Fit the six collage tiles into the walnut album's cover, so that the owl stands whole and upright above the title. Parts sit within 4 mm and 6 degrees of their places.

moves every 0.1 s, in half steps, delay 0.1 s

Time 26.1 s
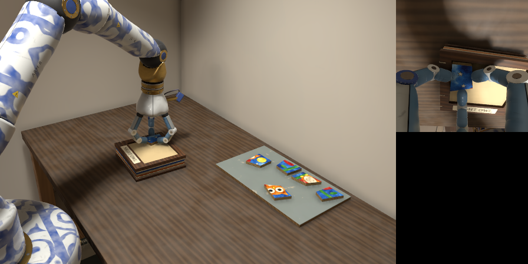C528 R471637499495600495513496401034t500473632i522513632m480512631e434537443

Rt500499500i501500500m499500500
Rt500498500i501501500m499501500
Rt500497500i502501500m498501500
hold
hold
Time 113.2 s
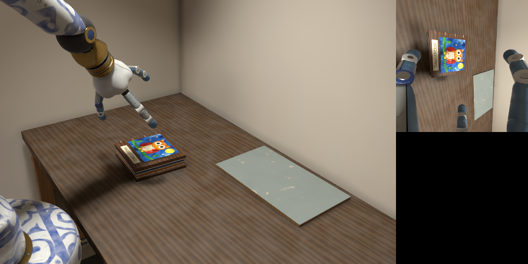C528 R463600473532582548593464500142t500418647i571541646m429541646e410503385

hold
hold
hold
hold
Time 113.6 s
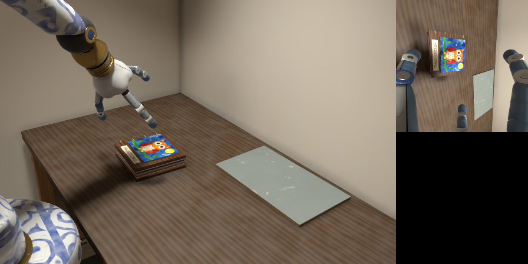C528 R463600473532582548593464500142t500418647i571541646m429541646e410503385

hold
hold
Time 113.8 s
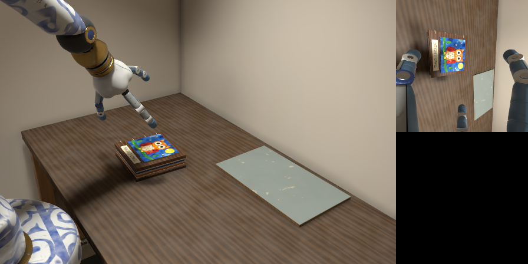C528 R463600473532582548593464500142t500418647i571541646m429541646e410503385

hold
hold
hold
hold
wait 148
done
